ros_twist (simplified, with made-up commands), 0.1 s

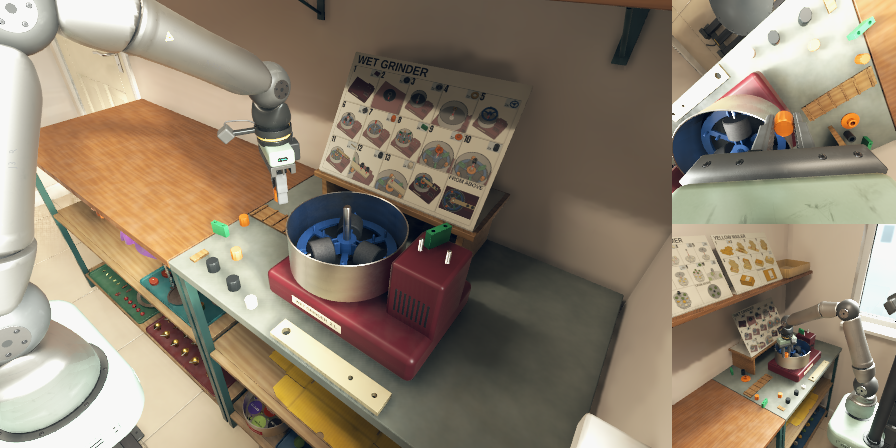R 523 -31 1055, 1 0 -100, 49 87 0, 26. Base. Camera 64 -556 1494, 62 50 -60, 63 -78 0

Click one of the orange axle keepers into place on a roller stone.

twist: {linear: {x: -0.107, y: -0.240, z: -0.028}, angular: {x: 0.00, y: 0.00, z: 0.00}}
gripper: {position: 0.000}
cmd_vel: {linear: {x: 0.000, y: 0.000}, angular: {z: 0.00}}
